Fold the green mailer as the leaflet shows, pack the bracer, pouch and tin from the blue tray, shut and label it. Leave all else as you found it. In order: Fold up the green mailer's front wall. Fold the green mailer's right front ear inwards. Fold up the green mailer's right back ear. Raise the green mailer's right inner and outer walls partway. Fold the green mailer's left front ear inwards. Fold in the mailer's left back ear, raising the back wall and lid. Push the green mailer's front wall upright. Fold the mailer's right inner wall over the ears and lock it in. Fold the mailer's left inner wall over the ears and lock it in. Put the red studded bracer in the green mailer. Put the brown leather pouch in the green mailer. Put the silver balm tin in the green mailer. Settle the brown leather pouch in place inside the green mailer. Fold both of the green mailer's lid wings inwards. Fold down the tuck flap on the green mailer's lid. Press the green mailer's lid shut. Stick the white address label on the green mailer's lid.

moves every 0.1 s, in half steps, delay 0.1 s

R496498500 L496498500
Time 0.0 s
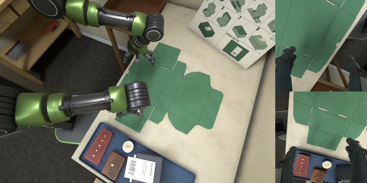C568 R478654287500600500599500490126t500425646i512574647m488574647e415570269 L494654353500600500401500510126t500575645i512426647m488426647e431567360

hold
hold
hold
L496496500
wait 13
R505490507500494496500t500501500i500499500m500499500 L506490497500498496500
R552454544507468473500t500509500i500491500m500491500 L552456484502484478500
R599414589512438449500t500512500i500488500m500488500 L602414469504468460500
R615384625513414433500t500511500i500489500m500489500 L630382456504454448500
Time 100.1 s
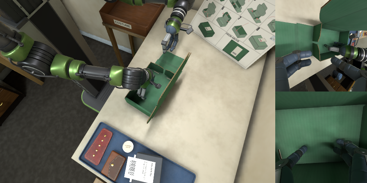C568 R504673322508599493447498415072t500454645i512548647m488539646e407600324 L530642361477580444451441436045t500531630i512470631m488470631e466598418

Rt500500501m500519502 L577510587485492488500
Rt500499501m500521502 L577534573484490480500i500497503m500497503
Rt500498500m500522501 L577542565485490474500
Rt500497500m500524501 L565554553488494481500
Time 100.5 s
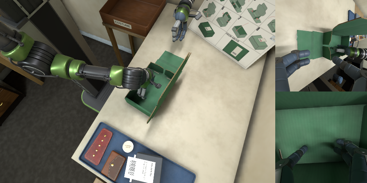C568 R504673322508599493447499415072t500455646i512548647m488540646e407600324 L544643376485575436450438439053t500535633i512466634m488466634e475596422

Rt500496500m500525500 L546566541493500489500
Rt500496500m500527500 L527570529496506498500
Rt500495500m500528499 L516560520498510500500
Rm500529499 L512552515498510500500
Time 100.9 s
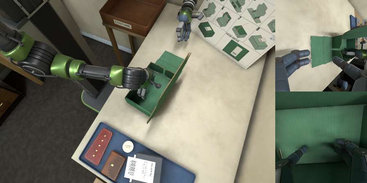C568 R504673322508599493446499416074t500453646i512548647m488541646e407600324 L552654383489572432446438443053t500535633i512465634m488465634e486591426

Rt500496500m500530499 L507544513498510502500
Rm500530498 L503528508498508502500
Rm500531498
Rm500532497
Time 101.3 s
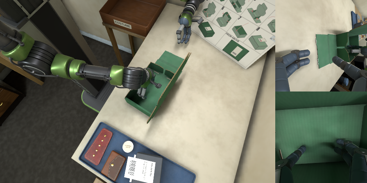C568 R504673323508599493446499416077t500451646i512548647m488542646e407600324 L553661386485571431443437447053t500535633i512465634m488465634e502581428

Rm500532497
Rm500533497
Rm500528497
Rm500522497
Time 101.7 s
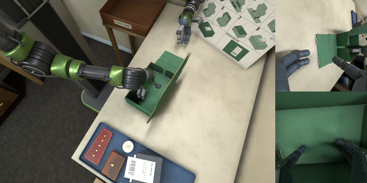C568 R504674322508599494446499416086t500449645i512548647m488557646e407600324 L553661386485571431443437448053t500535633i512465634m488465634e504579428

Rt500501500m500510498
Rt500503501m500487502 L496500498
Rt500504501m500478503
Rt500505501i500502502m500476503
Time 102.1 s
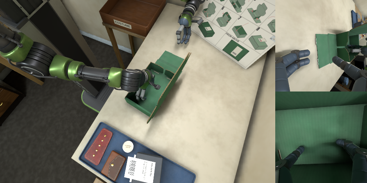C568 R504674322510599494447501415095t500446645i512547645m488570644e405600324 L553661385485571431443437448053t500535633i512465634m488465634e504579428

Rt500506501m500474503
Rt500507501i500503502m500473502
Rt500508501m500472502
Rt500509501m500471501
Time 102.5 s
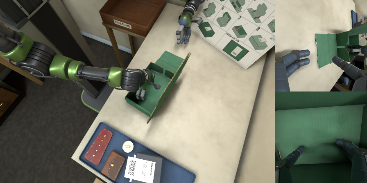C568 R504674322510599494447500415090t500446645i512546646m488560644e406600324 L553661385485571431443437448053t500535633i512465634m488465634e504579428

R490520501t500510501i500504501m500472501
R490506501t500511501m500472501
R490492499t500499502i500516500m500486504
R492480501t500487503i500523499m500501506 L498498500
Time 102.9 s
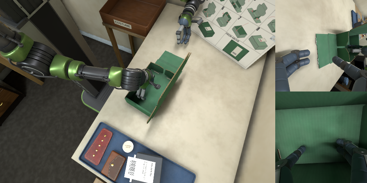C568 R503674322509599494447499415078t500452646i512549648m488545645e406600324 L553661385485571431443437447053t500535633i512465634m488465634e504579428

R496476500502508498500t500475501i500522499m500517506
R499480494504522500500i500514499m500524502
R499488488504536500500t500487497m500523496 L490500497504502498500t500498500i500502500m500502500
R500494482506542503500m500515495 L485506490512508501500t500490497i500507498m500507498
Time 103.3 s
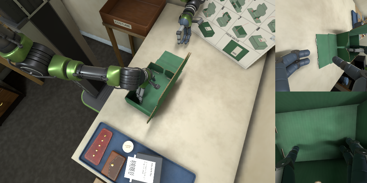C568 R503670321508600495441501419122t500429647i512574647m488562651e404601324 L553661386485571431443437447053t500535633i512465634m488465634e503580428

R502498480506544503500m500509496 L482512484520512502500t500497499i500502499m500502499
R502500480504544502500 L480516482524514503500t500490496i500507498m500507498
R502500480504546500500m500502499 L478518481526514501500t500502499i500500498m500500498
R502500482504546500500 L476518481526514501500t500502499
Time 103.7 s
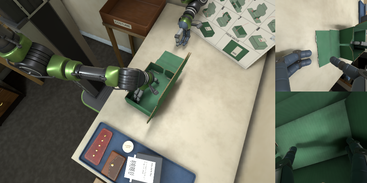C568 R503670318505600496424501435126t500425645i512574647m488573647e403601324 L551663384480577439441441445043t500529631i512470633m488470633e501581425

R502498484504544500500 L476518483526514499500
R500498484504544502500 L476518483526514499500
R500498482504544502500 L476518483526512499500
R502500482504544502500 L478518483526510499500
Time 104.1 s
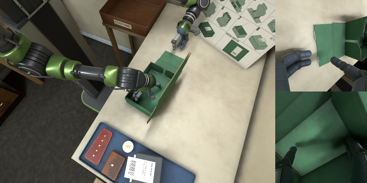C568 R504670315503600497408502460126t500425645i512574647m488574646e402601325 L547668381475586456435451441044t500531630i512470631m488470631e497584421

R502504484504536500500 L478518483525510497500
R499512492502522500500 L480516484523508496500
R498518496 L480514484521508496500
R498522500 L479514486519506496500
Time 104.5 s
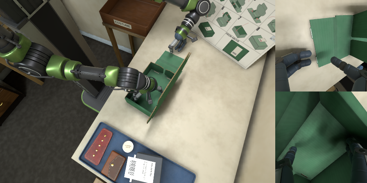C568 R504671313502600499402502479126t500425645i512574647m488574646e402601325 L543671378474592470431461439044t500531630i512470631m488470631e494586417

R498522500 L485510490515504496500
R498522500500500500500
R498520500
R496524500
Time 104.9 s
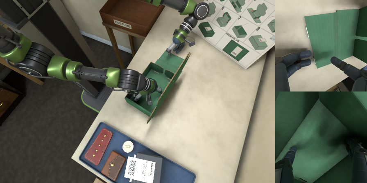C568 R505674313502600499402501479126t500425645i512575646m488575646e403601324 L541673377476594478429467437044t500531630i512470631m488470631e491588415

R494526499m500498501
Ri500497501m500497502
Ri500496501
Ri500495502m500495503
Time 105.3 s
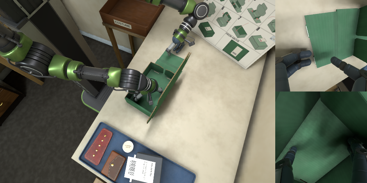C568 R505675313501600499402501480126t500425645i512577645m488577645e404600324 L541673377476594478429467437044t500531630i512470631m488470631e491588415

Ri500494503m500494503
hold
Ri500493503m500493503 L498502498502500502500
L498516496504500504500
Rt500499501i500492503m500492503 L498528496505500507500
Ri500492503m500492503 L497524492505502507500
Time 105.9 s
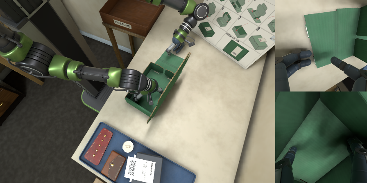C568 R505675313501600499402500480126t500425645i512577646m488577646e405600324 L541674377475594479430467437044t500531630i512470631m488470631e493587414

Ri500492503m500491503 L491512489
Ri500492503 L488504485502504502500
Ri500491503 L486504484498504498500
Rt500500499m500491504 L487504487488504485500i500500501
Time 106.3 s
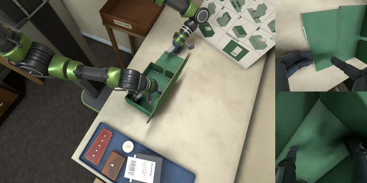C568 R505674313501600499402501480126t500424646i512576646m488576646e404600324 L540676376472594481430467437044t500531630i512469630m488470631e497584412

Rt500501499 L487504491477506469500
Ri500491503m500490504 L489502495469506456500
L489500495467502454500i500505501
Ri500490504m500489504 L493498491471484469500i500507500
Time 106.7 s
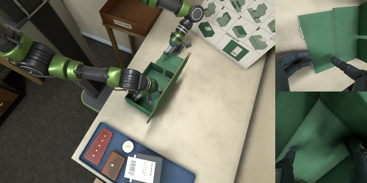C568 R505675313500600498402500480126t500424645i512576646m488576646e405600324 L540676375486595472424472442047t500531630i512464631m488470630e484592415

Rm500488504 L496496485477466487500i500508499
Ri500490504 L500496482480452502500i500507499
Ri500490504m500488504 L502498480479448508500i500501500
Rt500502501 L502496484481456510500i500499500m500505501
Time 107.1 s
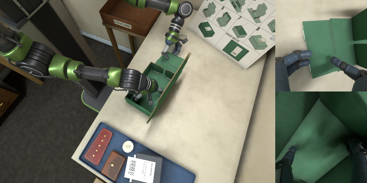C568 R505675313500600498402500480126t500424645i512575646m488575646e405600324 L540675374504591459430473434046t500531630i512471631m488466631e471597419

Ri500489503 L497494488484472514500
Rm500487504 L489488487485500527500m500509500
Rt500503502i500489504m500487505 L484482484484524534500m500511499
Ri500489504 L483484486487528529500m500515498
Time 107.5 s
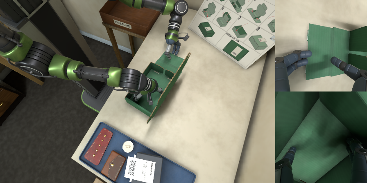C568 R505675313500600498402499480126t500424645i512575646m488575646e405600324 L541673372505588452445463425049t500531630i512470631m488460632e469598421

Lm500520497
Rm500486505 L489496489495506508500i500499499m500524495
Rt500503501m500485505 Lm500526494
Ri500487504 Lm500528493
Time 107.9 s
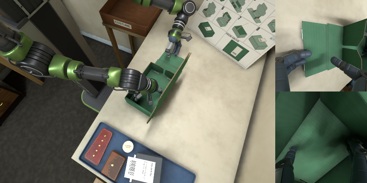C568 R505675313501600498402500480126t500425646i512575646m488576646e404600324 L540671372489585449442453434051t500531630i512470631m488456633e478594420

Rm500484505 Lm500530492
Lm500530491
Ri500487505m500483506 Lm500531491
Rm500482506 Lm500530491
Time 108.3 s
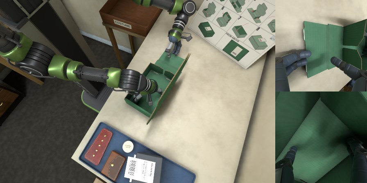C568 R505675312501600498402500479126t500425646i512575646m488577646e404600324 L540671372489585449442453434049t500531630i512469630m488461631e479594420

Ri500486505 Lm500530491
Rt500501501m500481506 Lm500529491
Ri500485505m500480506 Lm500528492
Lm500527494
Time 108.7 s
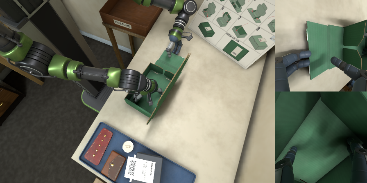C568 R505675312501600497402500479126t500426646i512576646m488577646e404600324 L540670372489585449441453434045t500531630i512470630m488468627e479594420

Ri500485505m500479506
Rt500501500i500485505m500479506 Li500498502m500526496
Ri500484505m500479506
Rm500478506 Lm500525497
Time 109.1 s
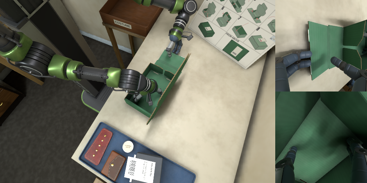C568 R505674312501600497402500479126t500425646i512575646m488576646e404600324 L541670372489585449441453434043t500531630i512471629m488470627e479594420

Rt500501500 L490508485500486514500
Rm500478506 L497508488507470527500m500524497
Ri500484505m500477507 L501510488516466538500i500498501
Rt500501501m500477506 L500512486521476545500i500500499
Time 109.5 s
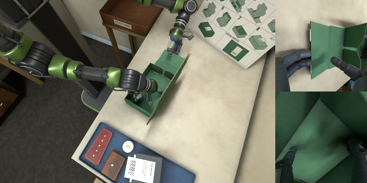C568 R505675312500600497402500479126t500425645i512575646m488576646e404600324 L541670373488586450445452432044t500531630i512470631m488471629e480594420

L490512483520502536500m500520497
L482512484514530524500i500501499m500518497
Rm500477506 L475510487505552509500m500516498
L473510493498562498500m500515499
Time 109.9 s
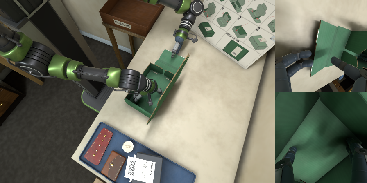C568 R504675312500600497402500479126t500424645i512574647m488575646e404600324 L542671373472588461459452422042t500531630i512469630m488475629e491588417

L474508497488552485500m500513500
Rm500476507 L474508497477534473500m500512500
Rt500502501i500484505 L476508499466518464500m500512499
L476506499458512459500m500512498
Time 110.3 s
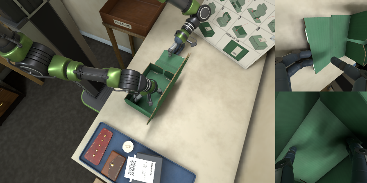C568 R504675312500600498402500479126t500424645i512574647m488575646e404600324 L541672374468589467434454441043t500531630i512469630m488473631e499582414

L478506500451508452500m500507498
L478508500440508445500m500506499
L480510496439498449500i500503499m500504500
Ri500484504 L485506488453478469500i500505498m500503501
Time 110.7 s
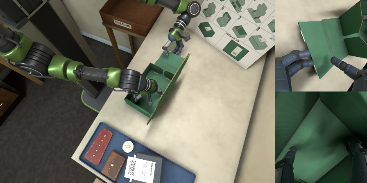C568 R504674312500600498402500479126t500424645i512574647m488575646e404600324 L539672374489583445419460457043t500531630i512466632m488476629e484592420

Rm500476506 L492500483469458491500i500506499m500501500
L496498481479448508500i500508499m500498500
Rt500503501i500485504m500476506 L498496482483446512500i500509499m500496500
L502496482482444514500m500496500
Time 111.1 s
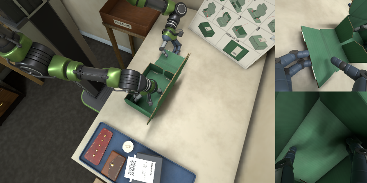C568 R504674312500600498402499479126t500424645i512573647m488574646e404600324 L539672372511569428423460450043t500531630i512465630m488477630e472597423

Ri500486504m500476506 L502496484482442514500i500510499m500496500
L502498484482442514500i500511499m500496500
Ri500486505 L505498489487440523500i500511499
L515496494492440539500i500511499m500498500
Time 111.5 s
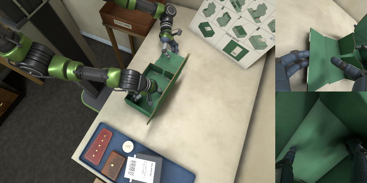C568 R504674312500600498402499479126t500424645i512573647m488574646e405600324 L540671370530563429446450432045t500531630i512466630m488472630e459600423

Ri500487505 L520494500500446556500m500498500
L520496500505466565500
Rt500504502m500476506 L516498498511484566500i500501500
Ri500488504 L513498495513496566500i500498500
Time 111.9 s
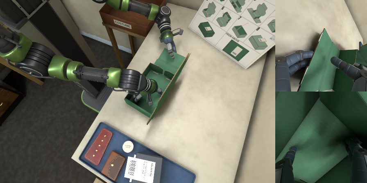C568 R504674312500600498402499479126t500424645i512573647m488573647e405600324 L543671370531572438485439422041t500531630i512476630m488470630e452601423

L507498493514516560500i500497500
L493496489508550551500i500496500
Ri500488503 L483492490500578536500i500496500
Rm500477506 L477488491488586515500
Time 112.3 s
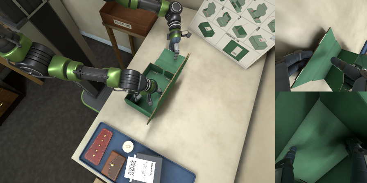C568 R504674312500600498402499479126t500425646i512573647m488573647e405600324 L543671369499582443499443418043t500531630i512473630m488469630e466599421

Ri500489503 L474486495480582500500i500497501m500501500
L476486495477566493500
L484488496485540494500
hold
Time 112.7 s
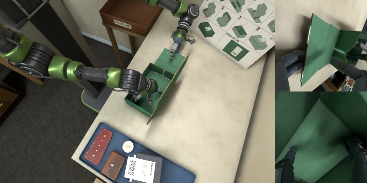C568 R505674312500600498402500479126t500425646i512573647m488574647e404600324 L538669368468577444465436432045t500531630i512470631m488469631e493587418

L496498500498506500500
Lm500502500
Ri500490503
Li500501499
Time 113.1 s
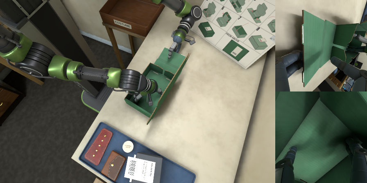C568 R505674312500600498402500479126t500425646i512573647m488574647e405600324 L537668367464575444459434437045t500531630i512469631m488469631e497584417

Ri500490504
hold
Rt500503501 L502502500
hold
Ri500490503
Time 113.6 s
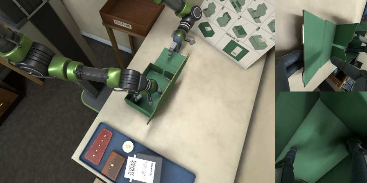C568 R505674312500600498402500479126t500425646i512573647m488574647e405600324 L537668367464575444459434437044t500531630i512470630m488470631e498584417

hold
Ri500491503 L502500500
Rm500477507
hold
L500500500498500498500i500500501m500500499
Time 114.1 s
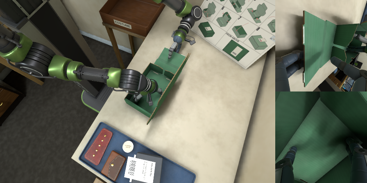C568 R505674312500600498402500479126t500425646i512574647m488574647e405600324 L537668367464575444459434437044t500531630i512470630m488470631e499583417

Ri500491503 L490496495483502492500
Rt500502501 L479494486467504486500
Rm500476506 L471492475465506490500
L472492465476504497500i500501499
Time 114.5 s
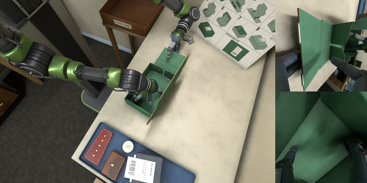C568 R505674312500600498402500479126t500426646i512574647m488574647e405600324 L535667366467570437455429445045t500531630i512469631m488470630e498584418

L474490461494502501500m500500501
Rt500502501 L476486463506500501500
L476476465515498496500
Ri500492503 L476464465519496490500
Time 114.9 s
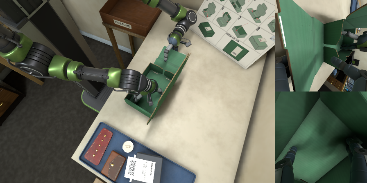C568 R505674312500600498402500479126t500425646i512573647m488574647e405600324 L531666360466568435454428449045t500531630i512468631m488469631e493587416

Ri500492502m500476505 L474456461522496486500i500503500
L471452455522496484500
Rt500501500 L467456448522496484500
Rm500477506 L462462442522496484500i500503500
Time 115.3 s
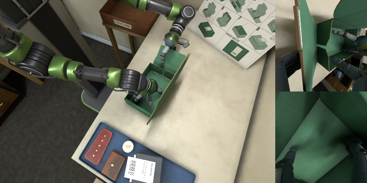C568 R505674312500600498402500479126t500425646i512573647m488574646e405600324 L527659353474578444450439439045t500531630i512469631m488469631e474596416

Rt500502501i500493503 L461470437520496486500i500503499
Rt500502501 L459478435517498488500
L462486442511498491500
L469492452504498496500
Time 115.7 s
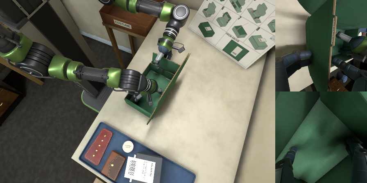C568 R505674312500600498402500479126t500425645i512573647m488574646e405600324 L520654343481587453447451431044t500531630i512470631m488469631e463599415

L479494470498500502500
Ri500493503 L488494481494502503500m500505499
L500484498491502507500m500509499
Rt500501501m500476507 L512468517487502509500m500511499
